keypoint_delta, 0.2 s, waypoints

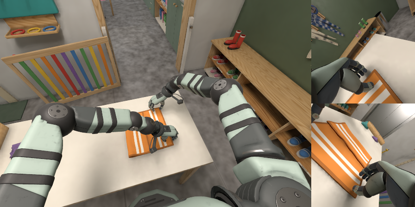R 7 657 471, -5 100 -1, -97 -5 -25, 29, tips 13 18 105, 18 60 105, 3 60 105, -10 61 102. L 67 656 284, 4 100 2, -96 5 -27, 29, tips 13 -18 105, 18 -60 105, 3 -60 105, -11 -61 102. Base. Head -15 52. Camera 694, 0 79 61, 100 0 0

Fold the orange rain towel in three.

R500512500t500500500i500500500m500500500r500500500 L500512500504499501495500499t500499499i500501500m500500500r500500500 B500500500
